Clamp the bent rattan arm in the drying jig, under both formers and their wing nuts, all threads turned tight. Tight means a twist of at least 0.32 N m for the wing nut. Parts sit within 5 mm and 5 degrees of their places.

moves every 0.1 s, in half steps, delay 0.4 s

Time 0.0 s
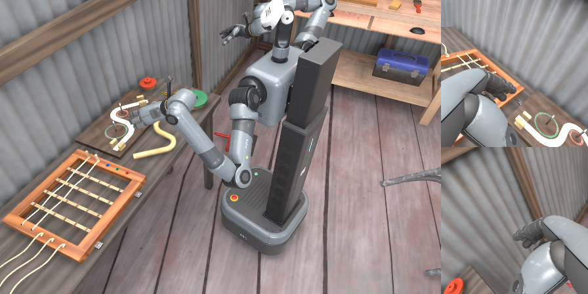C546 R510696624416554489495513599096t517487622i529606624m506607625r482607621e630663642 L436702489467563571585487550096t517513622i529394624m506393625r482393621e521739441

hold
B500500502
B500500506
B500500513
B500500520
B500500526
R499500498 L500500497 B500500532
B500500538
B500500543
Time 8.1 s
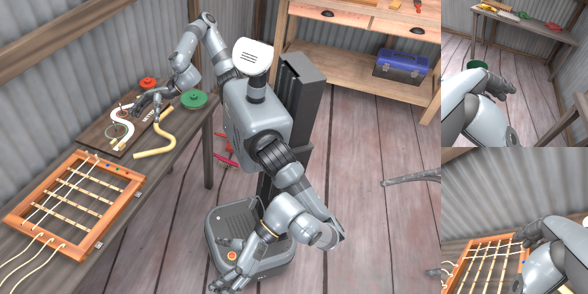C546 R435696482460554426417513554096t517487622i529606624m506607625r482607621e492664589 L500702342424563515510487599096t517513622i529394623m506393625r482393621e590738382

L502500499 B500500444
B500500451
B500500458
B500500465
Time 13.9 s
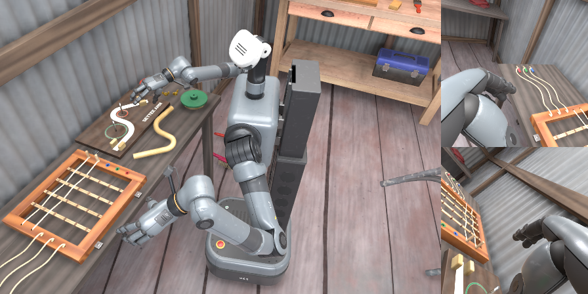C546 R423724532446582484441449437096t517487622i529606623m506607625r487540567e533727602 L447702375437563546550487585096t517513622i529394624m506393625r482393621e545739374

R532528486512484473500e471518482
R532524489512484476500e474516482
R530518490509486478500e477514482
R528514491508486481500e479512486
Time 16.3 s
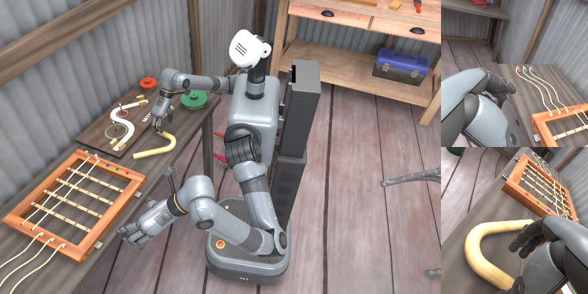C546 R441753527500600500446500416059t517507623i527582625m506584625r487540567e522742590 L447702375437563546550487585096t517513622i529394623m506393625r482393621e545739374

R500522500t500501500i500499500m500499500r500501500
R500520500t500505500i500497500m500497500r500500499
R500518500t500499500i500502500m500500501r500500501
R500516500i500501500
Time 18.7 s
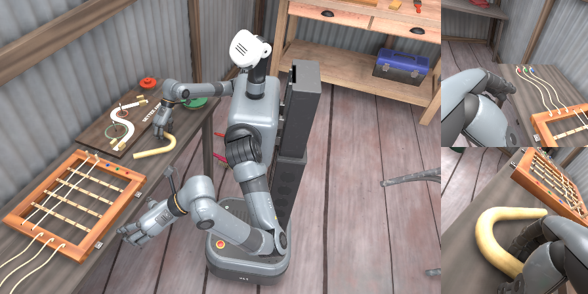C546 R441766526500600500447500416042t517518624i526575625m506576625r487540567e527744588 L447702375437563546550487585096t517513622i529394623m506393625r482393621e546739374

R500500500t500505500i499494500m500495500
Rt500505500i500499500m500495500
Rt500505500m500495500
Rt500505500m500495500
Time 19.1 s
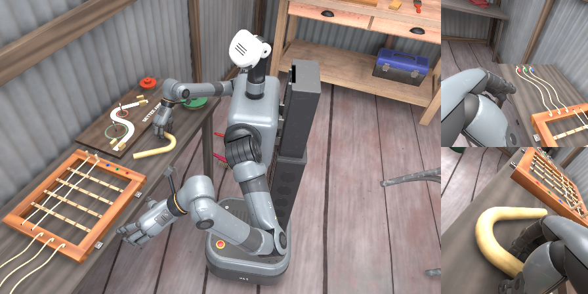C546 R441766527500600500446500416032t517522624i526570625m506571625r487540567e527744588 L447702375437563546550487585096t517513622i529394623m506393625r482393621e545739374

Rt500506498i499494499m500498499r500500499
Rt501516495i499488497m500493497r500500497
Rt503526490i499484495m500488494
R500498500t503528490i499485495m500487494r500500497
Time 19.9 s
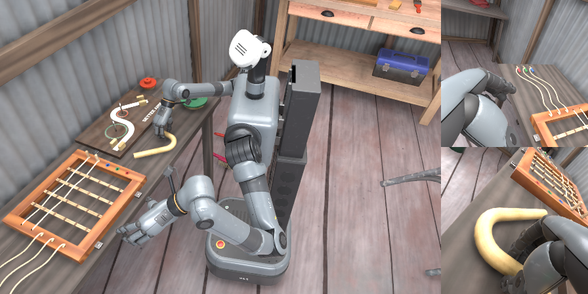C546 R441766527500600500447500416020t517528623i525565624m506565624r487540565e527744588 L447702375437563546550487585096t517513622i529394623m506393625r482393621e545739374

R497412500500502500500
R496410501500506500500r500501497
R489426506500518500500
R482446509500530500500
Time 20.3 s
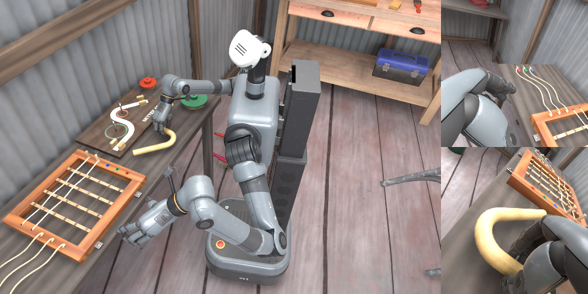C546 R441758527500600500446500416020t516529623i525565624m506565624r487540561e525744589 L447702375437563546550487585096t517513622i529394623m506393625r482393621e545739374

R477470510500534500500r500501499
R476488508500536500500
R476498508500538500500
R477498510501538502500
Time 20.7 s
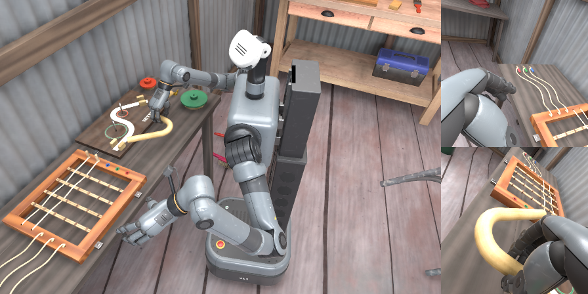C546 R439741527500600500439500421019t516529623i525565624m506565624r487541558e517739590 L447702375437563546550487585096t517513622i529394623m506393625r482393621e545739374

R477498510501538502500
R477500510500536500500
R477500510500536500500e488506487
R477498510501538502500
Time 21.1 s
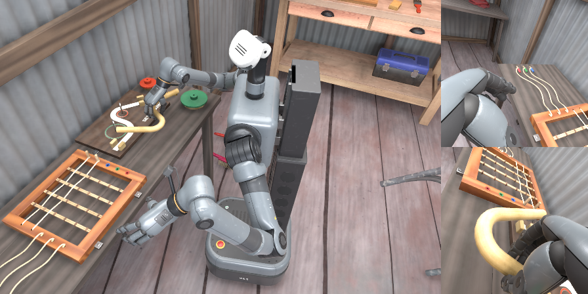C546 R434739529500600499419500441019t516529623i525565624m506565624r487542557e515738590 L447702375437563546550487585096t517513622i529394624m506393625r482393621e545739374

R476498508501538502500
R476498508503536500500
R476500508500536500500
R477500510500538500500
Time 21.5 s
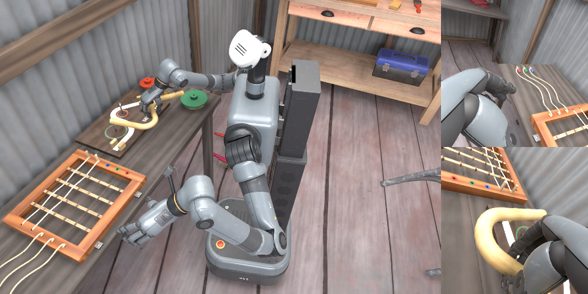C546 R429739532500600499406500465019t516529623i525565624m506565624r487542557e512739589 L447702375437563546550487585096t517513622i529394623m506393625r482393621e545739374

R477500510500538500500
R477496510501536502500
R478498507501536502500
R476498508500538500500
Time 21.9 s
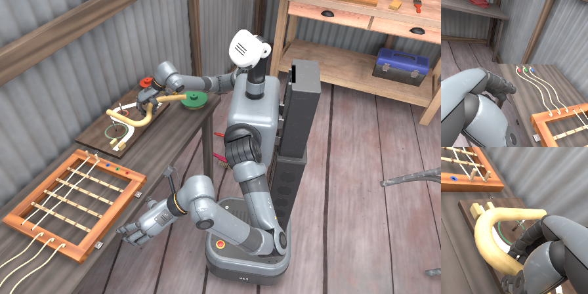C546 R424739534500600499400500493020t516529623i525565624m506565624r487542557e508739586 L447702375437563546550487585096t517513622i529394623m506393625r482393621e545739374

R477500510502538499500
R477498510503536500500
R476498508501536502500
R477498510500536500500t505527490r500501499
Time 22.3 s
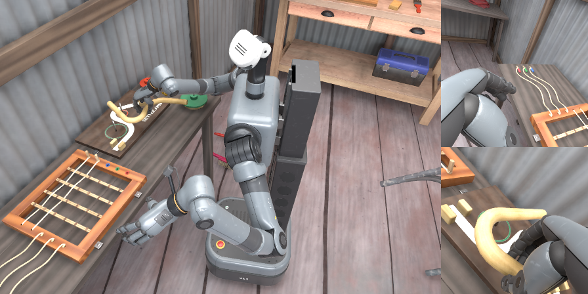C546 R419739536500600500402500521019t516529623i525565624m506565624r487542557e502738583 L447702375437563546550487585096t517513622i529394623m506393625r482393621e545739374

R477500510500536500500
R476498508501538502500
R478498507502538499500e467472492
R478498507502536499500e465434526
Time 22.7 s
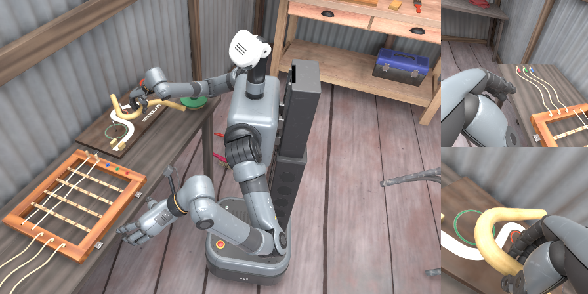C546 R414739538500600500412500547019t516529623i525565624m506565624r487542557e496738578 L447702375437563546550487585096t517513622i529394623m506393625r482393621e545739374

R476498511501536502500e464408542
R477498512500538500500e465406534
R478498511500538500500e467410520
R477498510500538500500e469418506 L500500500
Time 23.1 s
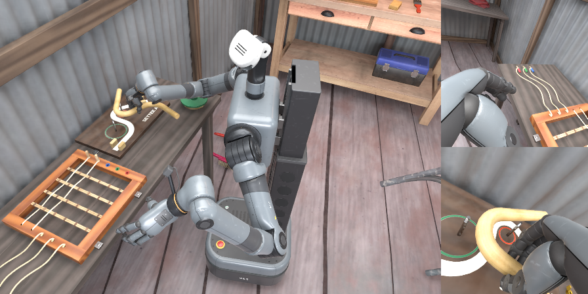C546 R409739539500600500426501567019t518529623i525565625m506564624r486543556e489735574 L447702375437563546550487585096t517513622i529394624m506393625r482393621e545739374

R477498510500536500500e471428494
R477498510500536500500e474446485
R477496510500538500500e473450478 L502500499
R476498508500538500500e471450472
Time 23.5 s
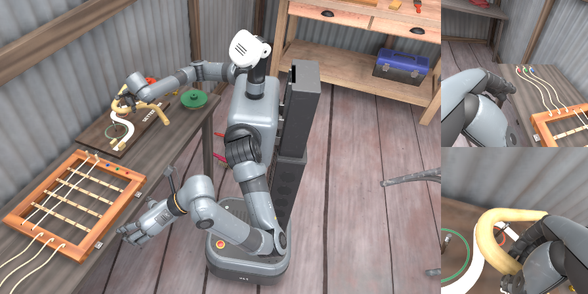C546 R404739542500600500448500585019t518529623i525565625m506564624r486543556e482715580 L447702375437563546550487585096t517513622i529394623m506393625r482393621e545739374

R476498508500536500500e474458469
R478498507500536500500e478462467
R477496510501536502500t502527490i499485495e473466460
R477498510503536500500e478474457
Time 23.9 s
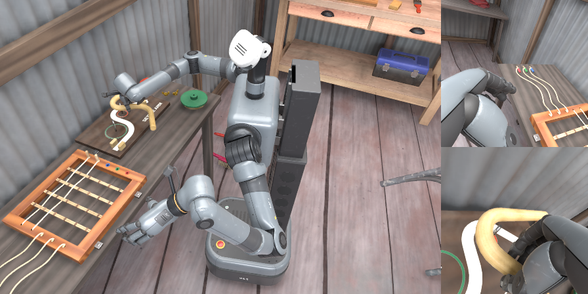C546 R398739544500600500477500597019t518529623i525565625m506564624r486543556e476702578 L447702375437563546550487585096t517513622i529394624m506393625r482393621e545739374

R477498510502536499500e476478451
R476498508500538500500e478476447
R478500507500536500500e480484443
R480500507500534500500e481492442
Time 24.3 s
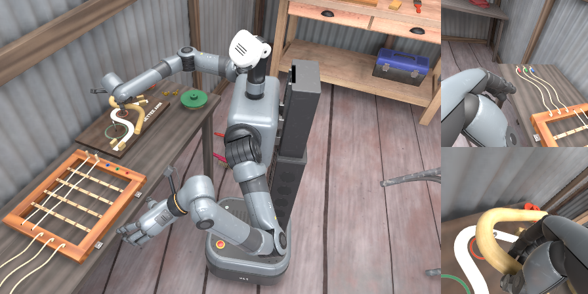C546 R393739546500600500505500600019t517529623i525565625m506564624r486543556e470694570 L447702375437563546550487585096t517513622i529394623m506393625r482393621e545739374

R488500504500522500500
hold
R500496503501500502500
L500498503
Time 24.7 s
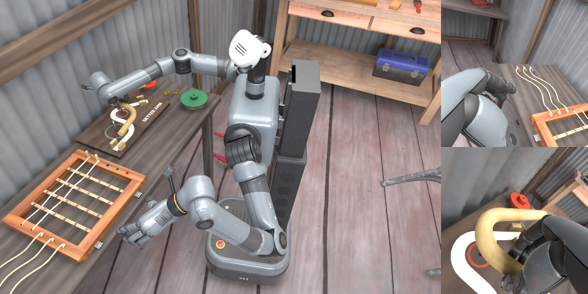C546 R388739548500600500532500595019t517529623i525565624m506565624r486543556e465690559 L447702375437563546550487585096t517513622i529394623m506393625r482393621e546739374

hold
R500504500 L500500500
R496526501500506500500e496504481 L502500499e500498500
R494546502500512500500e492512466
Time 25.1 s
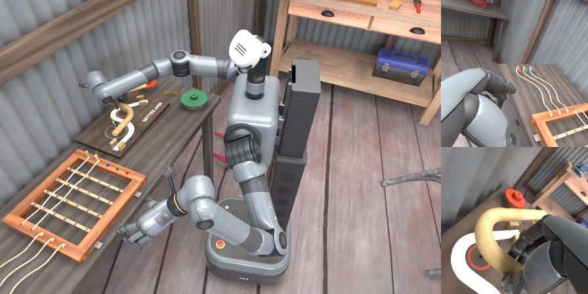C546 R387739549500600500538500592019t517529623i525565624m506565624r486543556e464689554 L447702375437563546550487585096t517513622i529394624m506393625r482393621e546739374

R494546502500510500500e494518469
R498534501
R500516500
hold
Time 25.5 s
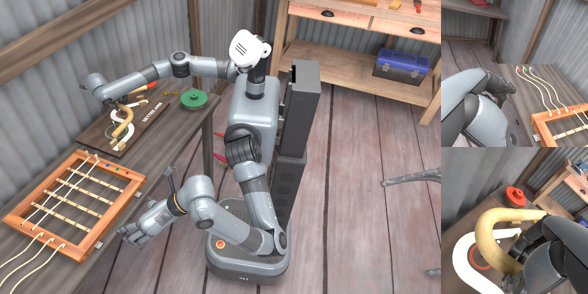C546 R387743549500600500541500591019t517529623i525565624m506565624r486543556e463690552 L447702375437563546550487585096t517513622i529394624m506393625r482393621e545738374

hold
hold
hold
hold
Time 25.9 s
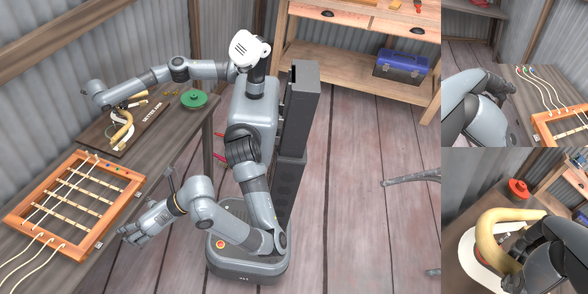C546 R386749549500600500544500590019t517529623i525565624m506565624r486543556e463693548 L447702375437563546550487585096t517513622i529394623m506393625r482393621e546738374

R503498500
R504498502
hold
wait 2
R493506498500500497500
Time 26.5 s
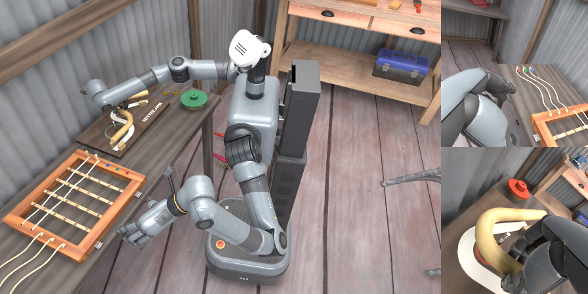C546 R386749549500600500544500590019t517529623i525565624m506565624r486543556e463693549 L447702375437563546550487585096t517513622i529394623m506393625r482393621e546738374

R488514497501500494500
R488520494501498494500
R494522492499498496500e503504443
Re499490468 Le499500496
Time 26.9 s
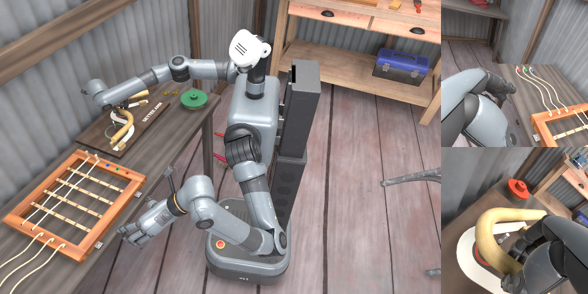C546 R386749549500600500544500590019t517529623i525565624m506565624r486543556e463693549 L447702375437563546550487585096t517513622i529394623m506393625r482393621e546738374

R500498503
R501496504
hold
hold
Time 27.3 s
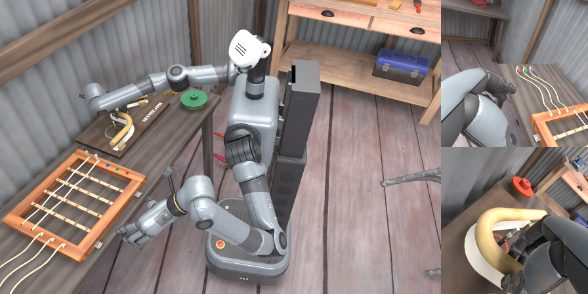C546 R384754548504600500543499590019t517529623i525565624m506565624r486543556e462696536 L447702375438563546550487585096t517513622i529394624m506393625r482393621e545739374

hold
hold
R502498499
R501500502
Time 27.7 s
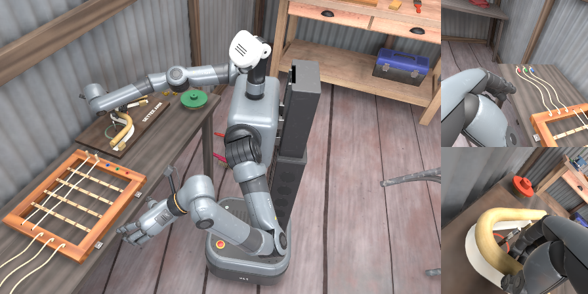C546 R384754549504600500543499590019t517529623i525565624m506565624r486543556e462695534 L447702375437563546550487585096t517513622i529394624m506393625r482393621e546738373

R503498508500502500500 L502500499 B500500503
R507498512 L508500494500498500500 B500500509
R507496512 L514498489500496500500 B500500515
R507498512500502500500 L518498487500496500500 B500500518
R508496514500504500500 L515500486 B500500518
R511498522500504500500t504527490 L507502492500498500500 B500500515
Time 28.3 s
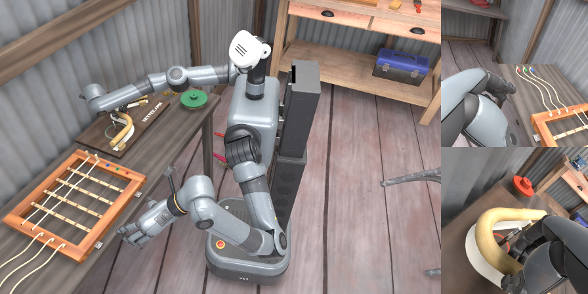C546 R384754549504600500543499590019t517529623i525565624m506565624r486543556e462695535 L447702375437563546550487585096t517513622i529394623m506393625r482393621e546739373

R512498529500504500500 L498500501500500500500 B500500511
R510498530500504500500 L490498510500502500500 B500500505
R509498526500504500500 L485498514500504500500
R508498521500504500500 L486500511
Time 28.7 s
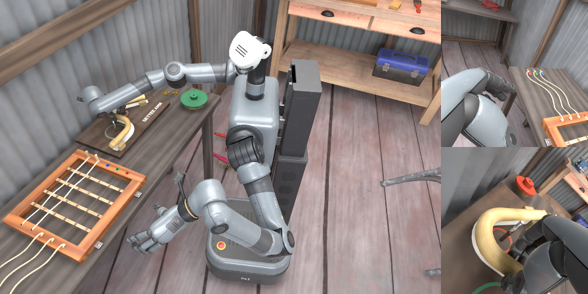C546 R382754544503600500541499591019t517529623i525565624m506565624r486543556e459692538 L455702367434563542544487589096t517513622i529394624m506393625r482393621e553739375

R506500515 L490500507500502500500
R504498509499502498500 L496500505
R502498503
L500500500
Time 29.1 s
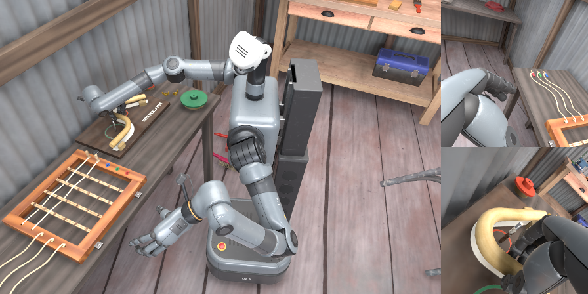C546 R383754546503600500541499591019t517529623i525565624m506565624r486543556e458690544 L456702367434563541543487589096t517513622i529394623m506393625r482393621e554739374

hold
hold
R500500500
R500506500
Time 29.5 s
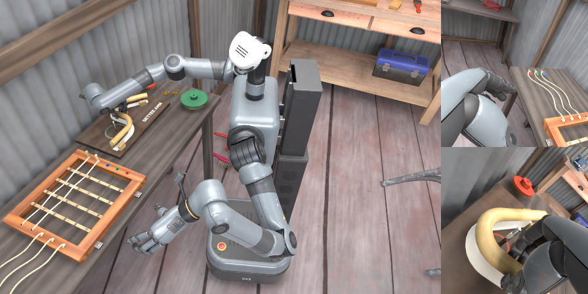C546 R384754549503600499543499590019t517529623i525565624m506565624r486543556e459689547 L454702368434563542544487589096t517513622i529394623m506393625r482393621e553738373

R498514501500498500500
R498520501
R500522500
R499520498
R500516500
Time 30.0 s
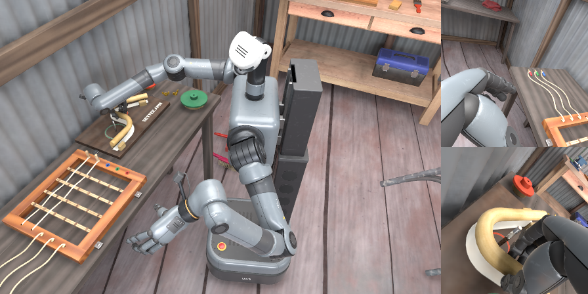C546 R384755548503600499543499590019t517529623i525565624m506565624r486543556e459690546 L454702368434563542544487589096t517513622i529394623m506393625r482393621e553738373

hold
hold
R500502500
hold
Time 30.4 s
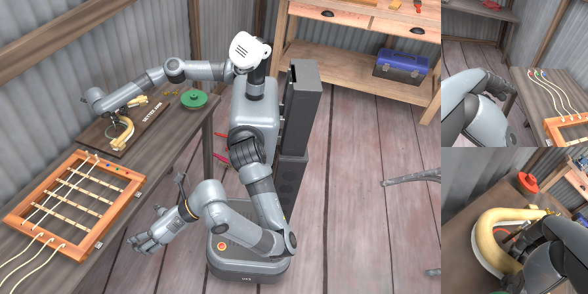C546 R384759549503600499542499591019t517529623i525565624m506565624r486543556e458693545 L454702368434563542544487589096t517513622i529394623m506393625r482393621e553738373

hold
Rt503520493i499489497m500489495
Rt501507498i500496499m500496498
Rt500499500i500501500m500501500
Rt500499500
Rt500499500i500502500m500502500
Rt500498500i500502500m500502500
Rt500494500i501506500m500506500r500499502
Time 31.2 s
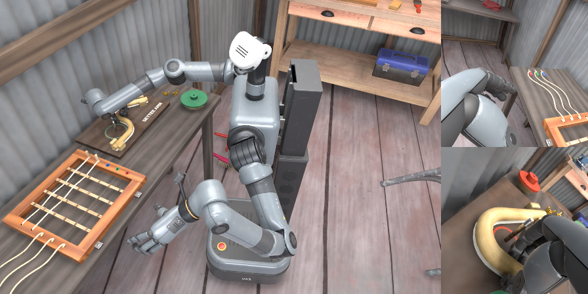C546 R384760548503600499542499591020t517528623i525565625m506565624r486543556e458693544 L454702368434563542544487589096t517513622i529394623m506393625r482393621e553738373

Rt500487500i501513500m500511500r500499505
Rt500480500i502520499m500515500r500499505
Rt500475499i502525498m500516500r500499505
R500502503t500477499i502522498r500499505
Rt501483498i502516498r500499505
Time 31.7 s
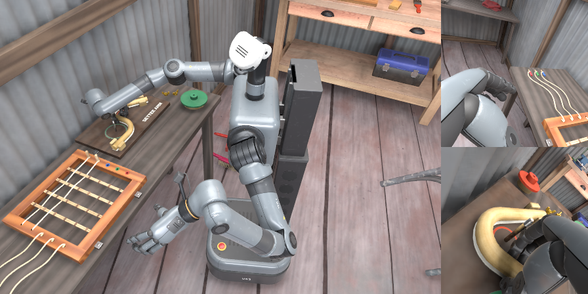C546 R384760548503600499542499591029t517525623i526569625m506570625r486543557e458694544 L454702368434563542544487589096t517513622i529394623m506393625r482393621e553738373

hold
Rt500501501i500498501m500501500
Rt500515503i499489502m500497500r500499500
Rt500527502i499483502m500491499r500500497
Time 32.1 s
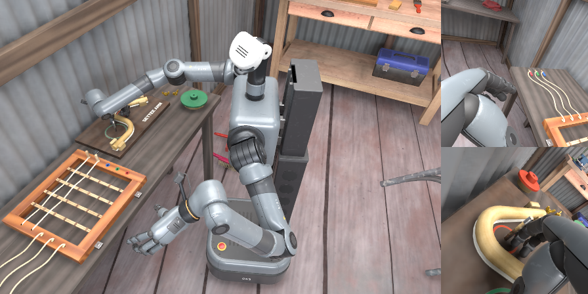C546 R384761548503600499542499591075t517499623i528594623m506586625r487541564e458694544 L454702368434563542544487589096t517513622i529394623m506393625r482393621e553738373

R498498504t501537498i498479500m500485497
R498490501t502534496i499483499m500487497r500500497
R498476501t501519496i500492499m500496499r500500497
R500448503t499487501i500504501m500505503r500500503
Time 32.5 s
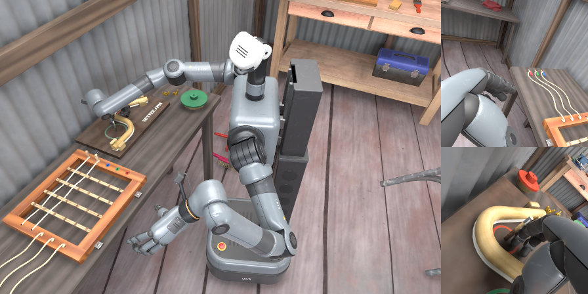C546 R384761548503600500542499591077t517497623i528594624m506587625r487541566e458694544 L454702368434563542544487589096t517513622i529394623m506393625r482393621e553738373

R502428503t498472502i501513501m500512503r500500504
R501414504500498500500t499472502i502518500m500513502
R503418510500494500500t500485500i501510500e507448522
R508438534500484500500m500505500e521444554
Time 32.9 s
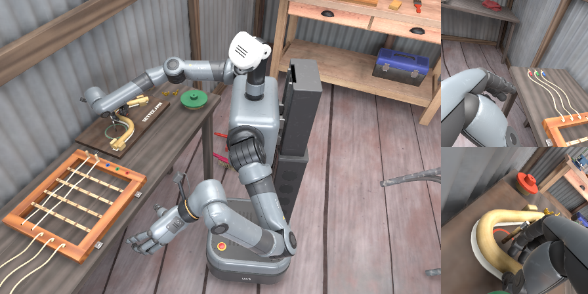C546 R384757548503600499542499591023t518533621i526573624m506573622r487540562e459692545 L454702368434563542544487589096t517513622i529394623m506393625r482393621e553738373

R516462558500472500500
R521484572498466501500i500499500
R522496576498464501500
R521500572500464500500
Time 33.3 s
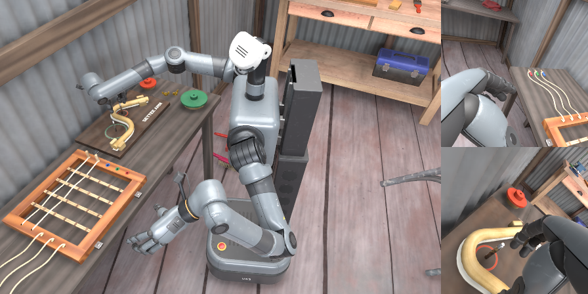C546 R384740550503600500539499592066t517505624i527589625m506587625r487540566e460682550 L454702368434563542544487589096t517513622i529394623m506393625r482393621e553738373

R521500569500464500500
R521500569498464501500e553480568
R522500573498464501500e558482564
R521500574498466501500e559488559
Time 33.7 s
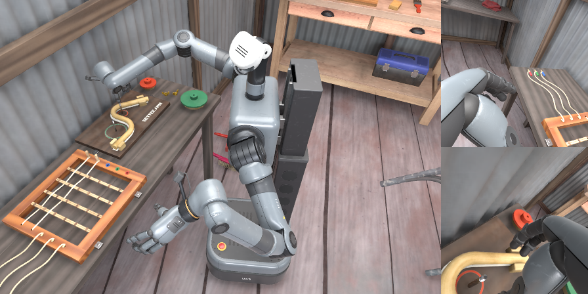C546 R388736564502600500518500598066t517505623i527588625m506588625r487540567e468674568 L454702368434563542544487589096t517513622i529394623m506393625r482393621e553738373

R521502574498466501500
R520500570498464501500
R521500572500464500500
R521498572500466500500
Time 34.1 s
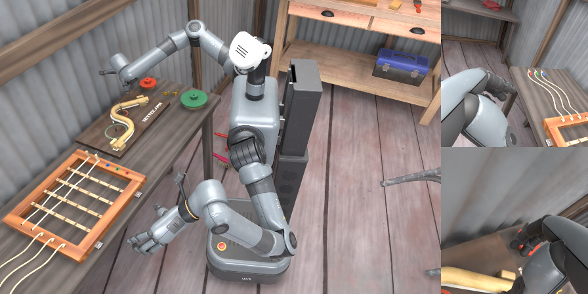C546 R393736579502600501490500600066t517505623i527588625m506588625r487540567e479670583 L454702368434563542544487589096t517513622i529394623m506393625r482393621e553738373

R521500572498466501500
R521500572498464501500
R519500573498464501500
R519500573498464501500
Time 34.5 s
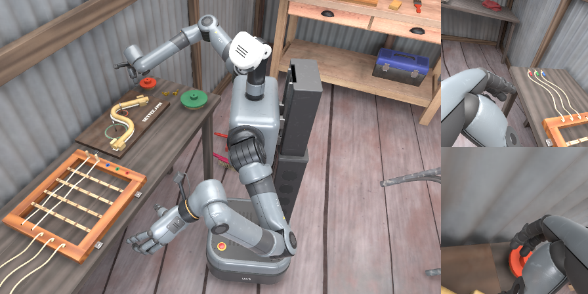C546 R398737596501600501461500592066t517505623i527588625m506588625r487540567e493670594 L454702368434563542544487589096t517513622i529394623m506393625r482393621e553738373

R520504570498466501500
R518522561498470501500e533500510
R515540546498476501500
R506540525501486502500
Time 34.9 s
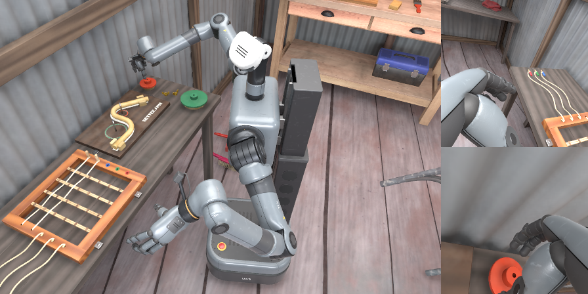C546 R403737612501600500438500578066t517505623i527588625m506588625r487540567e506670601 L454702368434563542544487589096t517513622i529394623m506393625r482393621e553738373

R503532510
R500518500500500500500
hold
hold
